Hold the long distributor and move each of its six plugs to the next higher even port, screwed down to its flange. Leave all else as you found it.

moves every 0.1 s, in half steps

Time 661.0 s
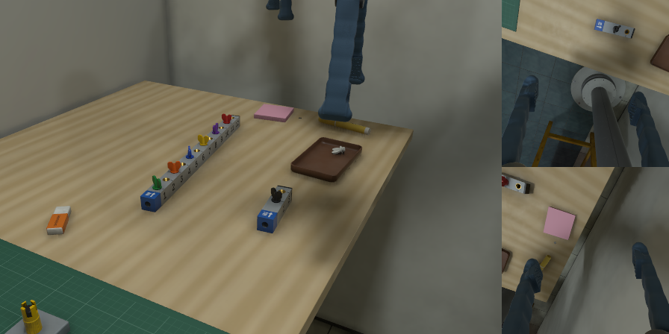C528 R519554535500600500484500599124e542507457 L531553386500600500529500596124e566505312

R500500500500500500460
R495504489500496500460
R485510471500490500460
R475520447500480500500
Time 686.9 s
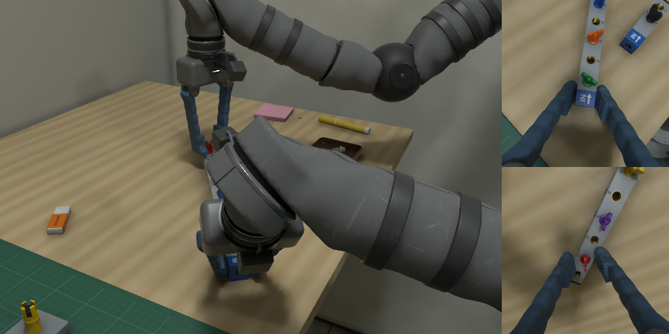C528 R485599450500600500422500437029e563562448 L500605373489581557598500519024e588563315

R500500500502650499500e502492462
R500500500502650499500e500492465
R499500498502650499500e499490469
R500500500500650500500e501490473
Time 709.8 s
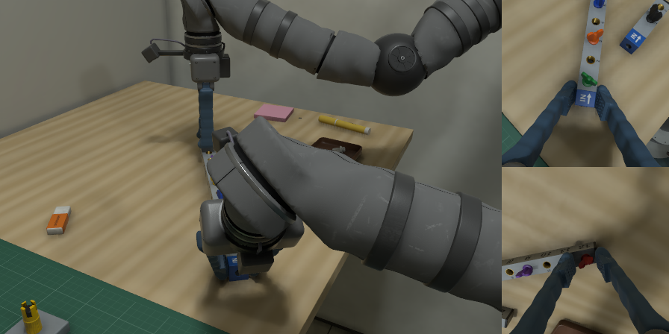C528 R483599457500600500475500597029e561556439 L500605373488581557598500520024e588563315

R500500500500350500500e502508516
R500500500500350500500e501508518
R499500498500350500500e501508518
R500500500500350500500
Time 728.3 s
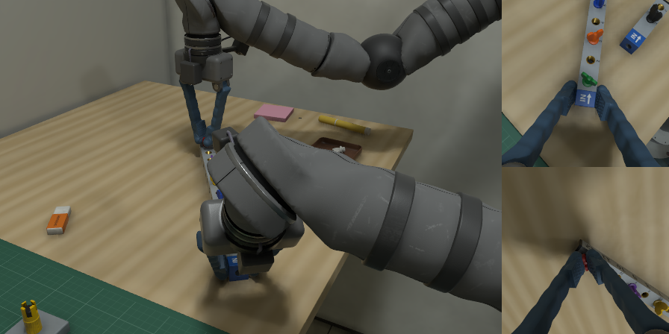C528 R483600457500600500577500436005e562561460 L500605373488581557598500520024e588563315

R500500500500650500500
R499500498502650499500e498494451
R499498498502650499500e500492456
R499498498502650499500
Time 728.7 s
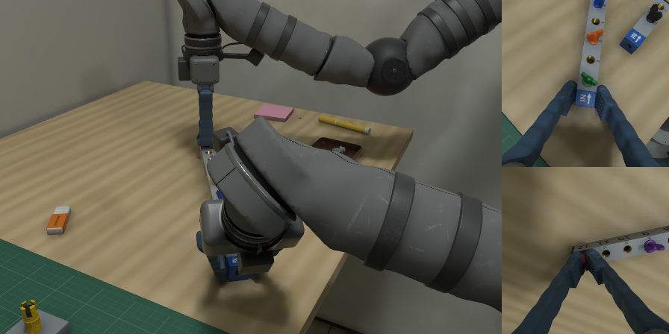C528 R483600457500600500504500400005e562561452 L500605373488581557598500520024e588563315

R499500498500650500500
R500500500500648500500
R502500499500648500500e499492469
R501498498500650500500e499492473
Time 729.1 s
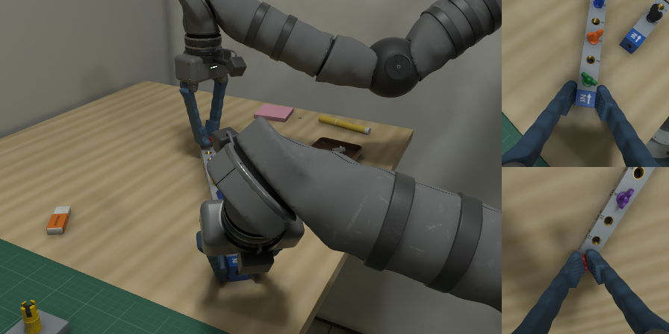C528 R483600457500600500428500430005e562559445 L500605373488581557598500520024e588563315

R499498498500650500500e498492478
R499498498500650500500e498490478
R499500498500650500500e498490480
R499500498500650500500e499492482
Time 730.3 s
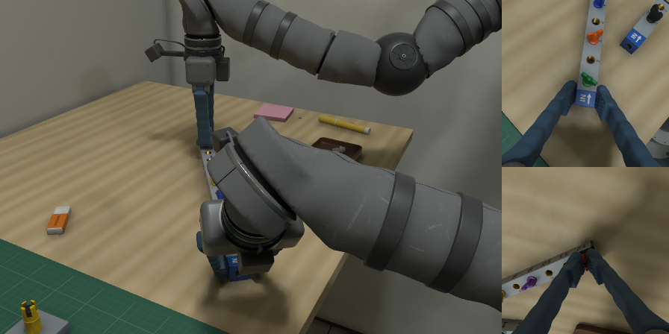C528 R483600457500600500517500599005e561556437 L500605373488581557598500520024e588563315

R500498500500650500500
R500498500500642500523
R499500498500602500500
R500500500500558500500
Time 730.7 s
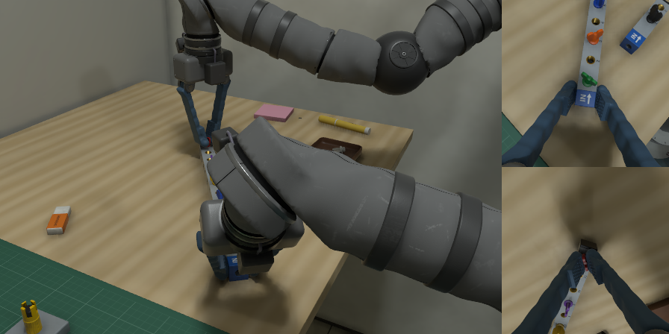C528 R483600457500600500581500558005e561555436 L500605373488581557598500520024e588563315

hold
R501500502
hold
R500500500500492500500
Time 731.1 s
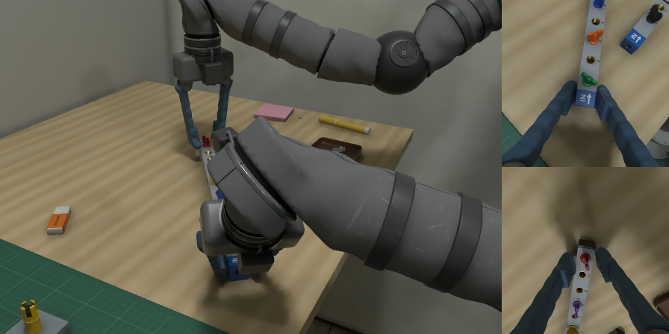C528 R483600457500600500587500550029e561555436 L500605373488581557598500520024e588563315

R500500500500454500500
R500500500500408500500
R500500500500372500500e502508508
R500500500500356500500e503508512
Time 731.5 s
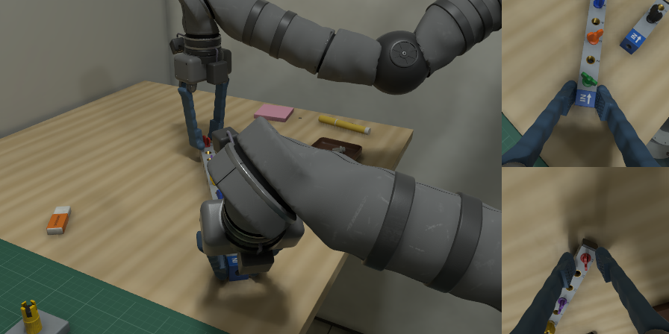C528 R483600457500600500561500579029e561555436 L500605373488581557598500520024e588563315

R500500500500352500500e502508514
R500500500498350501500
R500500500500350500500
R500500500500350500500
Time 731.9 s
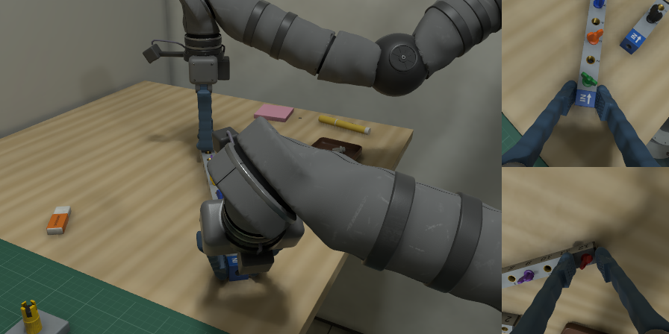C528 R483600457500600500483500599029e561556438 L500605373488581557598500520024e588563315

R500500500500350500500e501506512
R500500500500350500500e501506516
R502502499500350500500e501508518
R502500499500350500500e501508516
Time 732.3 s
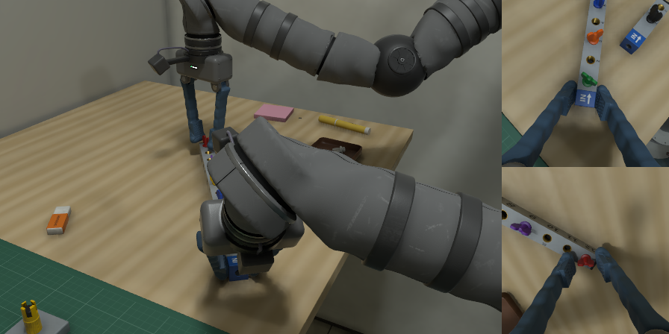C528 R483600457500600500416500553029e561557440 L500605373488581557598500520024e588563315

R500500500500350500500e501508516
R500500500500356500500e501506518
R500500500500396500500
R500500500500442500500
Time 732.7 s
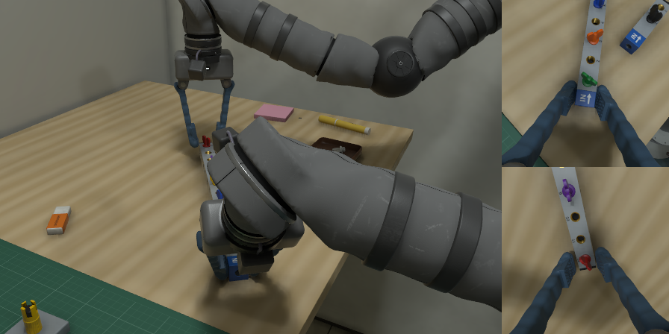C528 R483600457500600500402500478029e562558443 L500605373488581557598500520024e588563315

R500500500500478500500
R500500500500494500471
hold
hold
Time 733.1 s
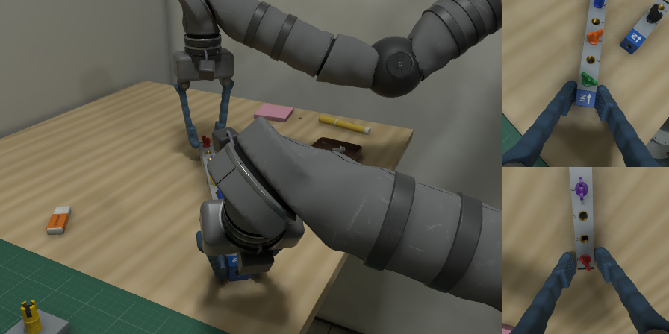C528 R483600457500600500405500469029e562558443 L500605373488581557598500520024e588563315

hold
hold
hold
hold
hold
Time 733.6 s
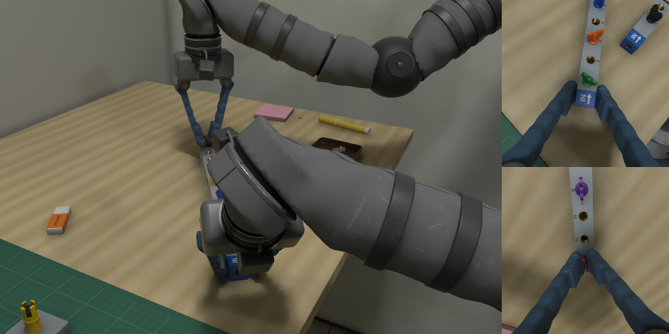C528 R483600457500600500405500469005e562558443 L500605373488581557598500520024e588563315

R500500500500536500500
R500500500500572500500
R500500500500602500500
R500500500500612500500
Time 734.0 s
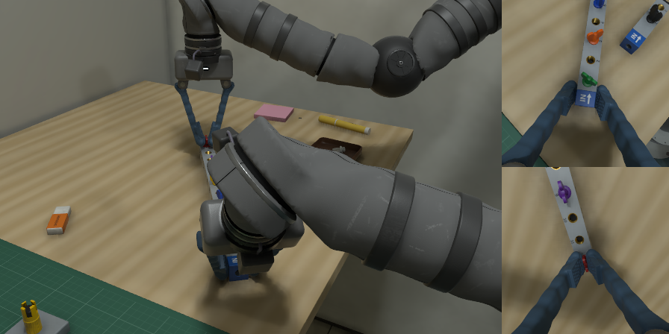C528 R483600457500600500400500498005e561558442 L500605373488581557598500520024e588563315

R500500500500614500500e499496490
R500500500500616500500e500496492
R500500500500616500500e500496494
R500500500500612500500
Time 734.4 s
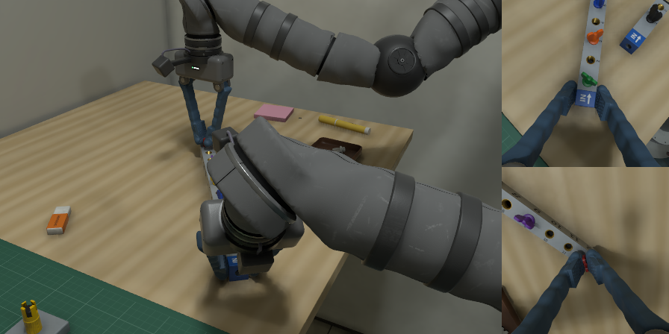C528 R483600457500600500419500558005e561557440 L500605373488581557598500520024e588563315

R500500500500596500500
R500500500500576500500
R500500500500548500500
hold
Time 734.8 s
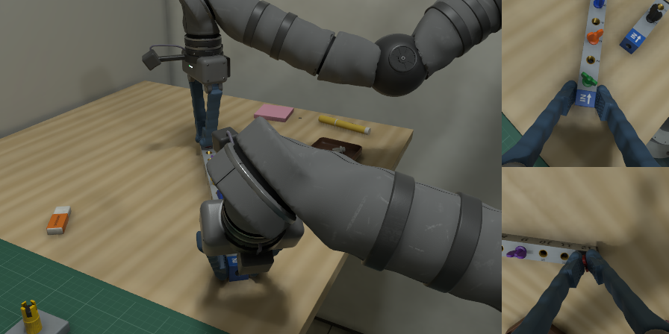C528 R483600457500600500453500588005e561556438 L500605373489581557598500520024e588563315

hold
hold
R500500500500504500500
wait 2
R500500500500504500523
hold
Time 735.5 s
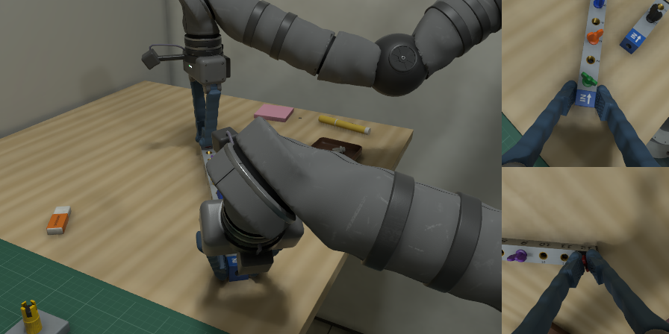C528 R483600457500600500456500590005e561556438 L500605373489581557598500519024e588563315

hold
hold
hold
hold
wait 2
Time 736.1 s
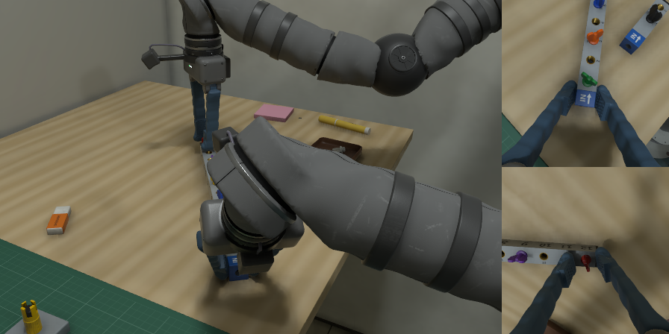C528 R483600457500600500458500591029e561556438 L500605373488581557598500520024e588563315

R500500500500454500500
R500500500500410500500
R500500500500372500500e502508514
R500496500500366500500e501508516
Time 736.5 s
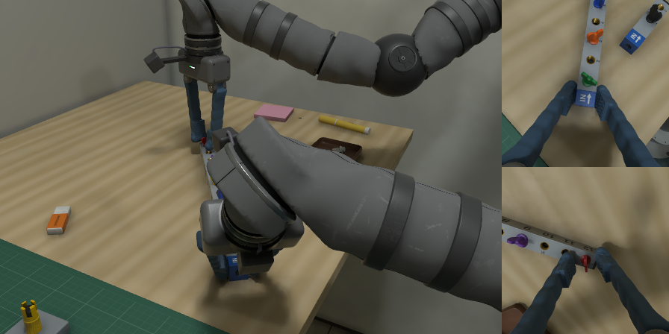C528 R483600457500600500427500569029e561556439 L500605373489581557598500520024e588563315

R502478499500390500500
R502456493500422500500
R508450469500444500500
R512456440500452500500
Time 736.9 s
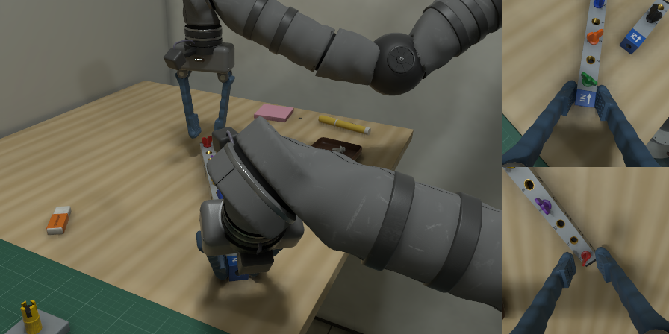C528 R483595456500600500403499523029e561556440 L500605373489581557598500520024e588563315

R519476413499452498500
R522490402499452498500
R521514407499452498500
R517532422500454500500
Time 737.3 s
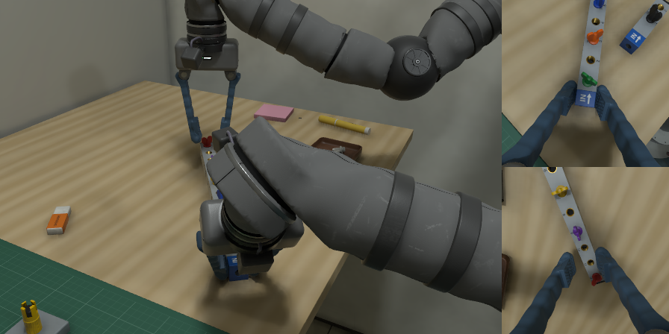C528 R486592441500600500400500496029e564556431 L500605373489581557598500520024e588563315

R511546449500464500500
R505546474500476500500e517522501
R501534489500488500500
hold
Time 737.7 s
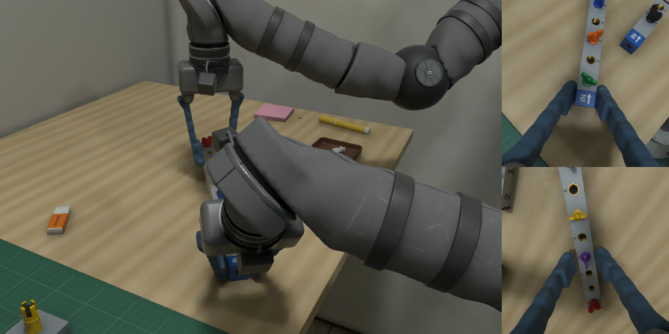C528 R487599435500600500402500479029e567559429 L500605373489581557598500520024e588563315

R500506500
R500502500498500501471
hold
hold
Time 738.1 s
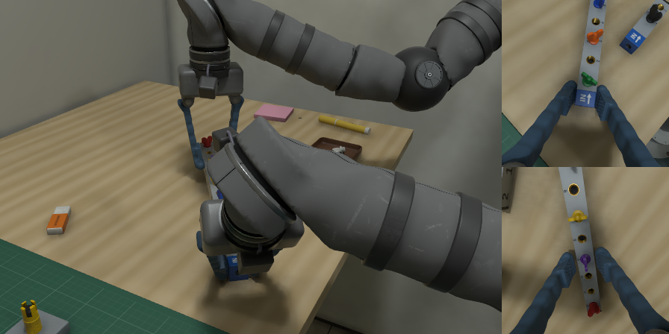C528 R487600435500600500402500479029e567559429 L500605373488581557598500520024e588563315

hold
hold
hold
hold
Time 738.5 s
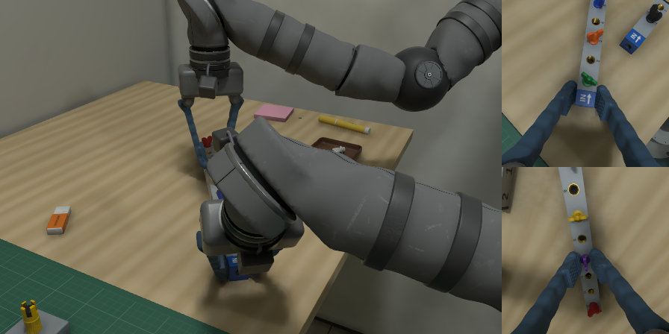C528 R487600435500600500402500479006e567559429 L500605373489581557598500520024e588563315

hold
hold
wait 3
R500498500500454500500
R500498500500408500500
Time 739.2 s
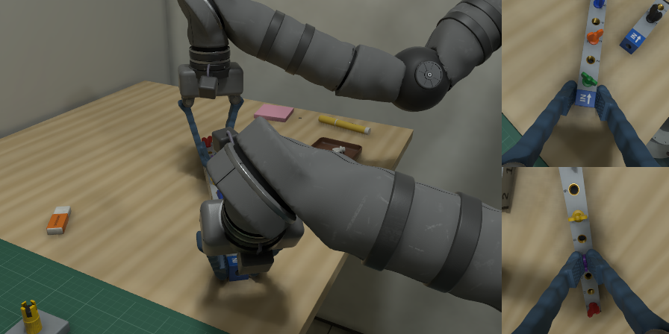C528 R487600435500600500403500475005e567559429 L500605373489581557598500520024e588563315

R500498500500370500500e499506513
R500498500500358500500e500508515
R500500500500354500500e499508517
R500500500500354500500e499508517
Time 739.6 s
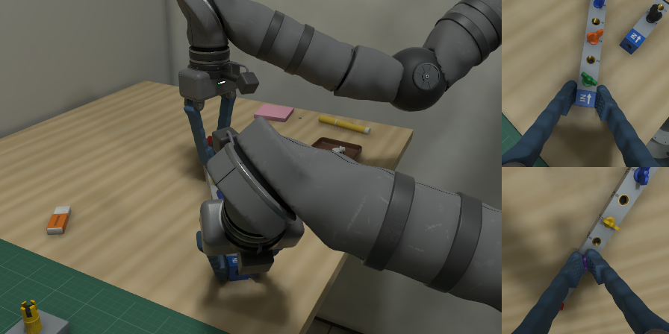C528 R487600435500600500445500416005e567560432 L500605373488581557598500520024e588563315

R500498500500352500500e499508519
R500498500500354500500e500508521
R500498500500354500500e498510523
R500498500500354500500
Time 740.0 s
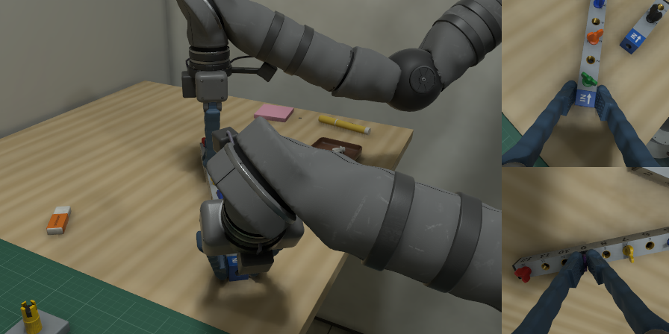C528 R487600435500600500524500403005e566561435 L500605373488581557598500520024e588563315

R500498500498352501500
R500500500498352501500
R500500500500352500500e495508541
R500500500500354500500
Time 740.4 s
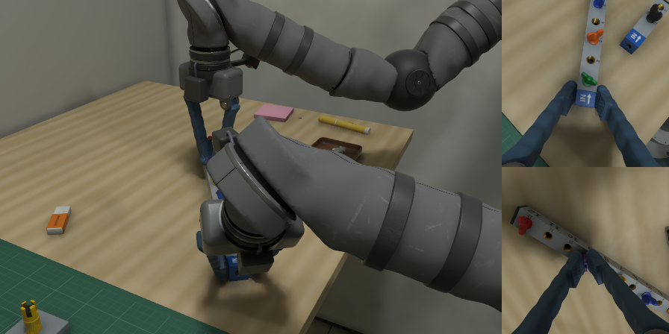C528 R487600435500600500587500452005e566563439 L500605373488581557598500520024e588563315

R502498499500354500500
R500498500499362498523e488504568
R502500499499398498500e490500559
hold
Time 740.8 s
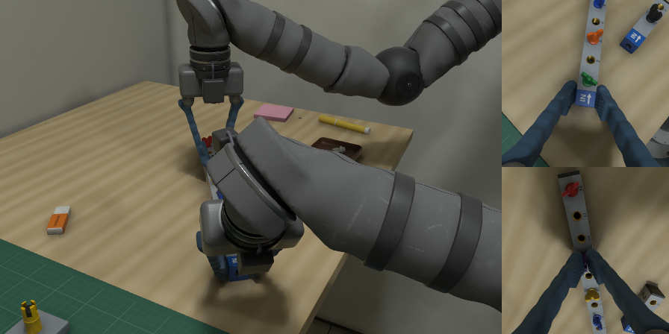C528 R487600435500600501597500525005e565563449 L500605373489581557598500520024e588563315

hold
hold
hold
R500500500500508500500
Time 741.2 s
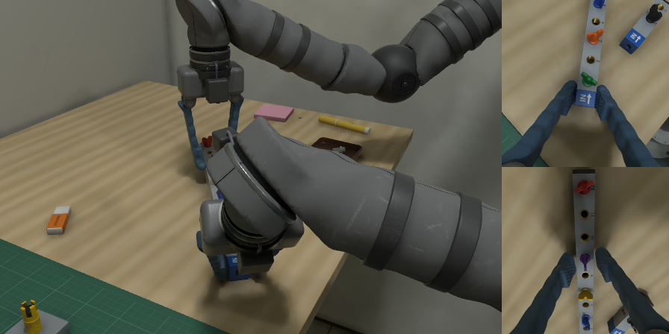C528 R487600435500600500594500534029e564563451 L500605373489581557598500519024e588563315

R500500500500546500500e500500500
R500500500500592500500e503500482
R498498501500628500500e507500459
R500498500500644500500
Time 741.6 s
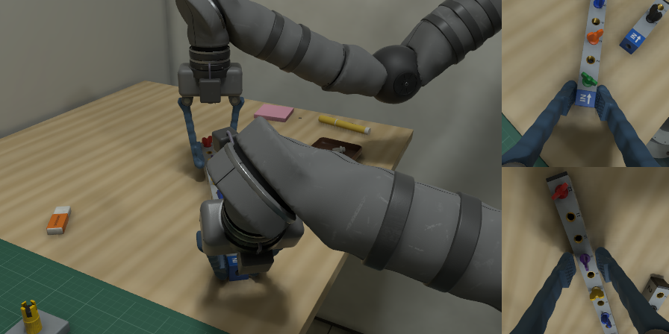C528 R487600435500600500600500496029e564563449 L500605373489581557598500519024e588563315

R500500500500648500500
R501502502502650499500
R500500500502650499500
R500500500502650499500
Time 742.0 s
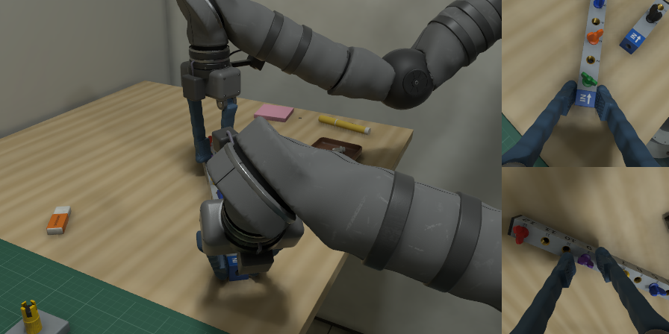C528 R487600435500600499565499424029e566562439 L500605373489581557598500519024e588563315

R500500500502650501500e505494467
R500500500502650501500
R500500500502650499500
R500500500500650500500
